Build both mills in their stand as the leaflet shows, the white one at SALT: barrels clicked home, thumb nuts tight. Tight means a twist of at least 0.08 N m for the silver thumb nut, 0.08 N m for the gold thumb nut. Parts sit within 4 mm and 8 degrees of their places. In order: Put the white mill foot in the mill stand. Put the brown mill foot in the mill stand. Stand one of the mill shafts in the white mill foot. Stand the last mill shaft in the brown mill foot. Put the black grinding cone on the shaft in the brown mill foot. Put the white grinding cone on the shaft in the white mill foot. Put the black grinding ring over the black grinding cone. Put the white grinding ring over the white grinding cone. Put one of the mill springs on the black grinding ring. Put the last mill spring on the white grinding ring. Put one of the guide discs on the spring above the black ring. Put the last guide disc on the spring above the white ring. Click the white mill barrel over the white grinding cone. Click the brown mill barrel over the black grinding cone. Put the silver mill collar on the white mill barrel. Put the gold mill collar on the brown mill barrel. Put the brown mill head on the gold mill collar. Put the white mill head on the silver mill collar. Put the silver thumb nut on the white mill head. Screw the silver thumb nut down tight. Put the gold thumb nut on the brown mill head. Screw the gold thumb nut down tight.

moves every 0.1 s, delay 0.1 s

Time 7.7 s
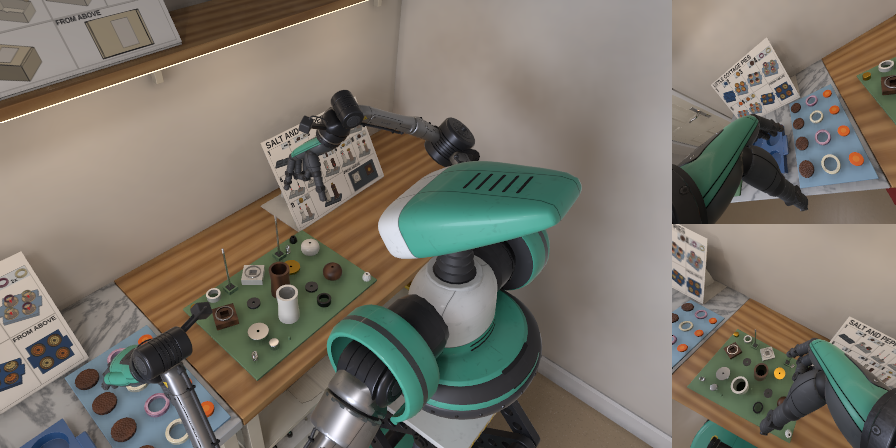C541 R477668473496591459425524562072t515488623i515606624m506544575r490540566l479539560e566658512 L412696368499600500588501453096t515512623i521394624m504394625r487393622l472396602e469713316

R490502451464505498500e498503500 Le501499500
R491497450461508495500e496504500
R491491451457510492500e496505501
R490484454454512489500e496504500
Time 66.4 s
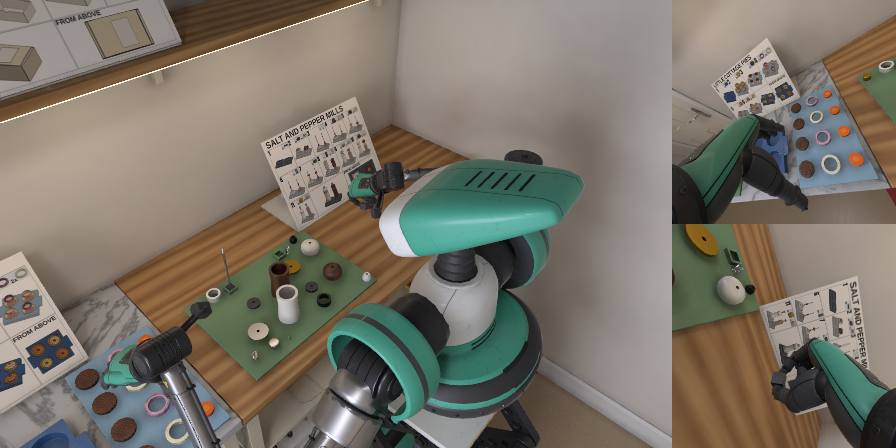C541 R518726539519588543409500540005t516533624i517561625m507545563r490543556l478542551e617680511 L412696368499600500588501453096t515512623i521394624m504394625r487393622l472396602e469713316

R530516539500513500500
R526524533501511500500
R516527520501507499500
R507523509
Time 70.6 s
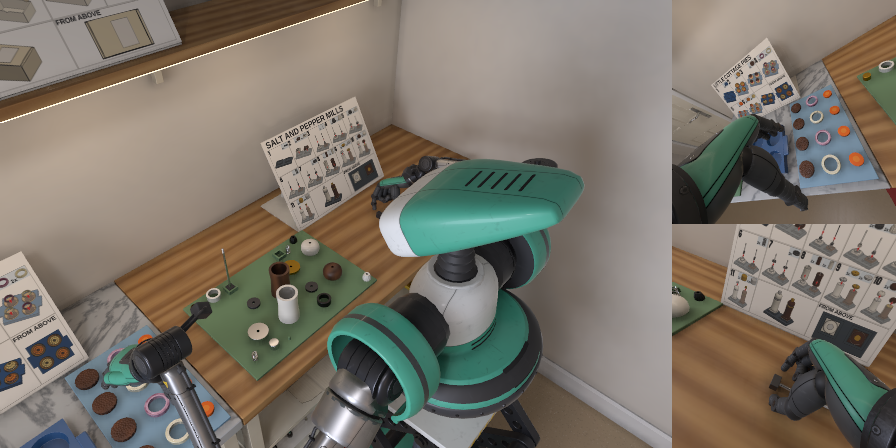C541 R533749559473590467423500564025t515519624i516574626m506544574r490540566l478539559e625683507 L412696368499600500588501453096t515512623i521394624m504394625r487393622l472396602e469713316

R501500502488502511500
R501502500492501507500
R501500500497500503500
hold
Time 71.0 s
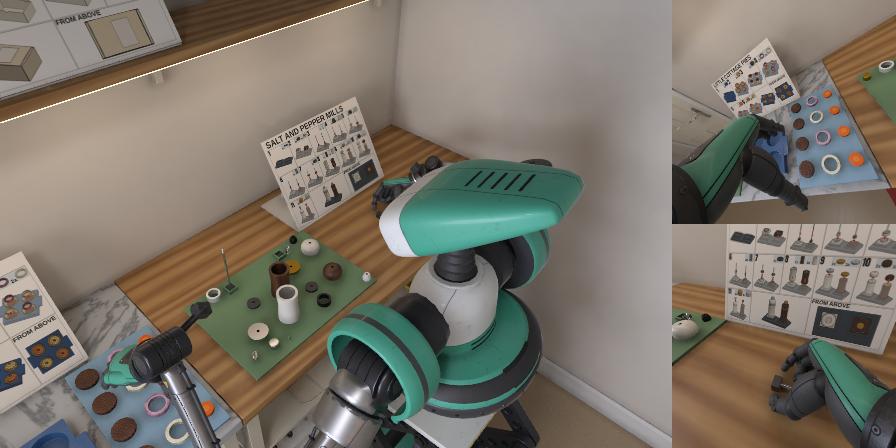C541 R533749559460579454425500566025t515519624i516574626m506544574r490540566l478539559e624684508 L412696368499600500588501453096t515512623i521394624m504394625r487393622l472396602e469713316

hold
hold
R498504498
R497508497
R498509497
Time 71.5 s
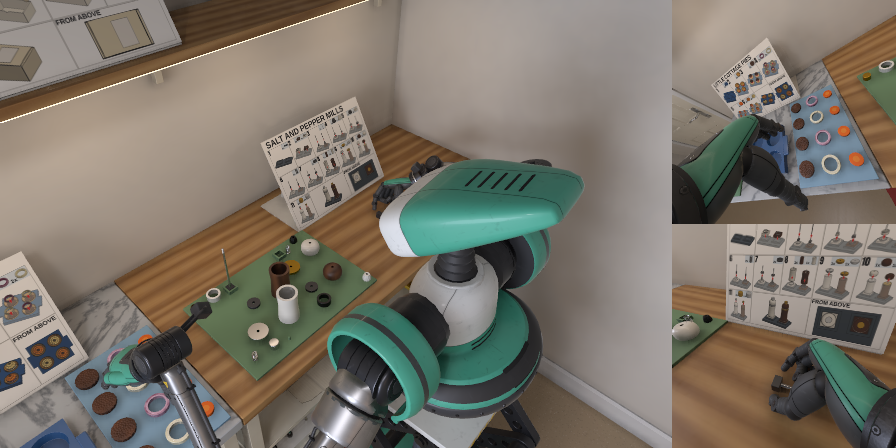C541 R533750559460579454424500565025t515519624i516574626m506544574r490540566l478539559e623684508 L412696368499600500588501453096t515512623i521394624m504394625r487393622l472396602e469713316

R500507499
hold
R500501500
Ri499500500
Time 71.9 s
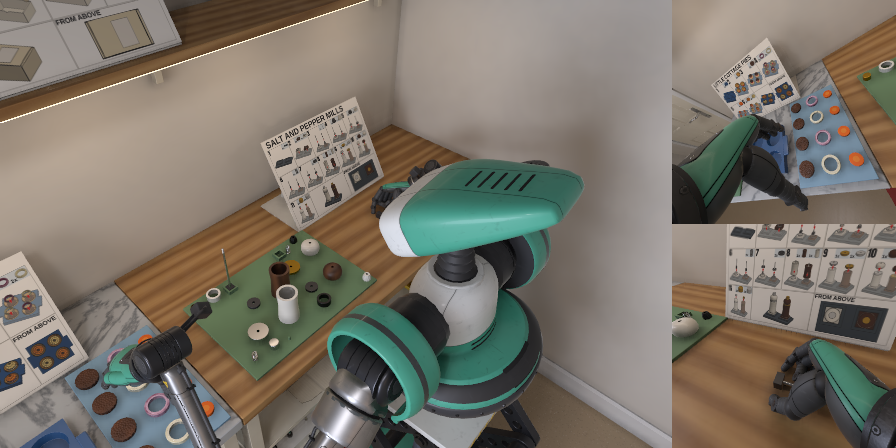C541 R532753558460579454424500565025t516519624i516574625m506544574r490540566l478539559e623685508 L412696368499600500588501453096t515512623i521394624m504394625r487393622l472396602e469713316

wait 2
R500501501t499505500i499495500
R500500501i500495500
Ri500495500
Rt500504500i500494500
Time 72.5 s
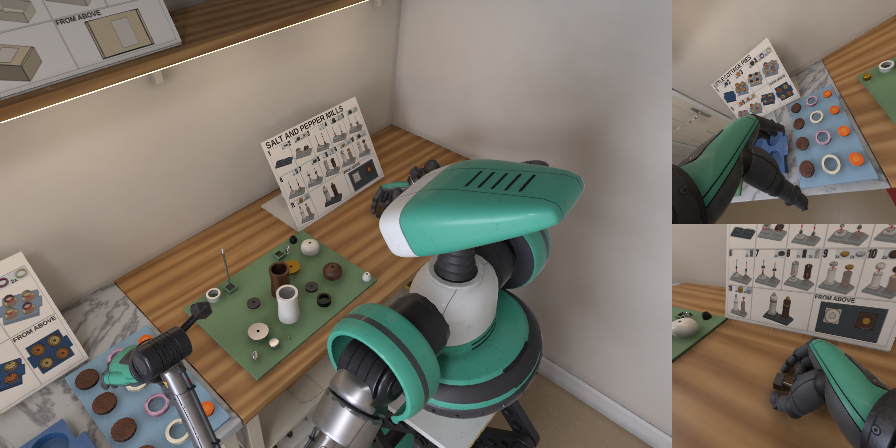C541 R532752558460579454424500565019t515523624i515571626m506544574r490540566l478539559e622685508 L412696368499600500588501453096t515512623i521394624m504394625r487393622l472396602e469713316

Ri500494500
Rt500504500i500494500
Rt499504500i500493499
Ri500493500
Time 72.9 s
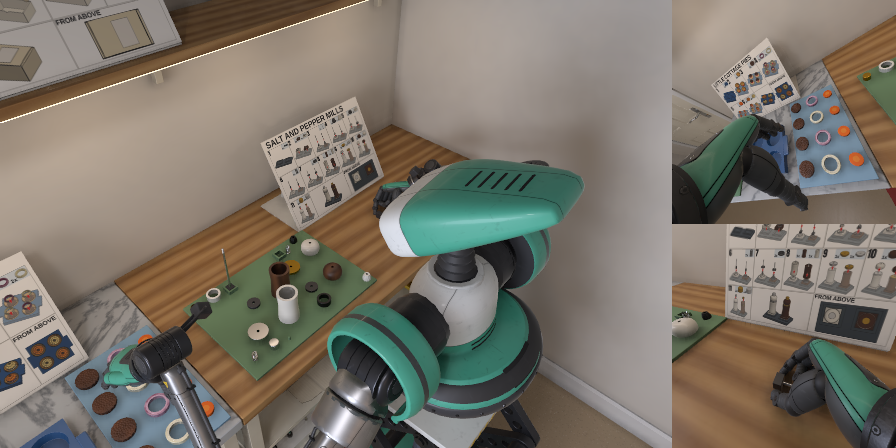C541 R532752558460579454424500565012t516527624i515565626m506544574r490540566l478539559e622685508 L412696368499600500588501453096t515512623i521394624m504394625r487393622l472396602e469713316

Rt499504500i500494500
Rt499502500i500499500
Rt501512497i502488496m500500499r500500499l501500499
Rt502524491i504477489m500500497r500500497l501500497
R500498500501500499500t503533486i506469484
